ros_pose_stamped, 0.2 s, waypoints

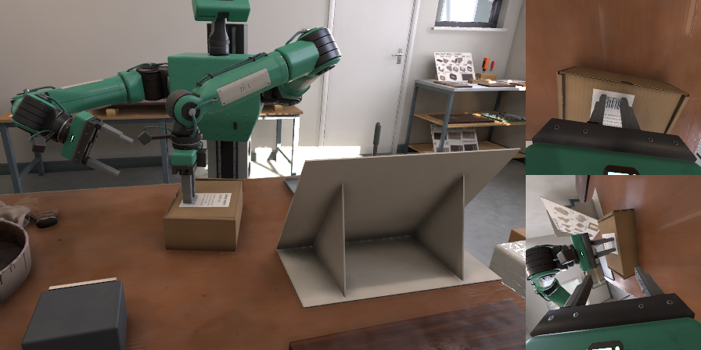R 639 -116 951, -8 88 -46, 4 -46 -89, 80. L 653 50 869, 0 -1 -100, -100 -9 0, 26. Base. Camera 1449 303 1246, -93 -9 -37, -11 99 2
right_pose: {position: {x: 0.6391, y: -0.1165, z: 0.9514}, orientation: {x: -0.854, y: -0.038, z: 0.022, w: 0.518}}
right_gripper: {position: 0.0795}
left_pose: {position: {x: 0.6527, y: 0.0503, z: 0.8692}, orientation: {x: 0.738, y: -0.675, z: 0.003, w: 0.002}}
left_gripper: {position: 0.0262}
base: {forward: 0.0000, left: 0.0000, turn_left: 0.000}

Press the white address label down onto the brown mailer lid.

right_pose: {position: {x: 0.6402, y: -0.1159, z: 0.9502}, orientation: {x: -0.854, y: -0.038, z: 0.022, w: 0.518}}
left_pose: {position: {x: 0.6530, y: 0.0513, z: 0.8643}, orientation: {x: 0.738, y: -0.675, z: 0.003, w: 0.002}}
base: {forward: 0.0002, left: 0.0001, turn_left: 0.000}
